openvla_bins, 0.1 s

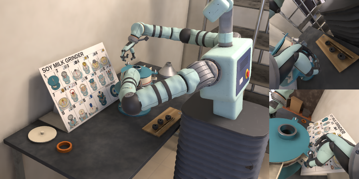R -36 -167 1866, 8 96 27, -84 21 -50, 20, tips 14 17 91, 14 62 92, 5 36 62. L 47 68 1670, 0 90 43, -57 35 -74, 9, tips 15 -24 91, 16 -52 92, 5 -38 53. Base. Camera 978, 5 -89 -46

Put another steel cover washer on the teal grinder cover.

128 128 128 128 128 128 64 128 128 128 128 128 128 128 128 128 123 114 128 127 126 124 0 128 128 128 128 128 128 128 128 128 128 128 128
